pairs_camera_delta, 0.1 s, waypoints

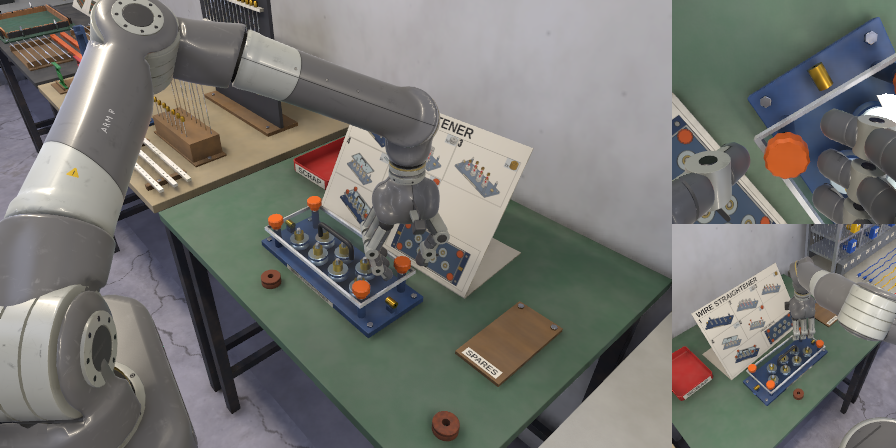R 123 61 970, 4 80 60, -100 7 -3, 48, tips 0 -36 176, 30 34 178, 0 35 178, -30 34 178. Base. Camera 725, -4 -80 -60

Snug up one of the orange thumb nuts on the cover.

position x=-5 y=-19 z=-16 rotation rx=-0.2 ry=-4.5 rz=-3.4 grip=+1 thumb thumb_x=+0 thumb_y=+0 thumb_z=+0 index index_x=+0 index_y=+1 index_z=+0 middle middle_x=+0 middle_y=+0 middle_z=+0 ring ring_x=+0 ring_y=+0 ring_z=+0 | base forward=+0 left=+0 turn_left=+0.0
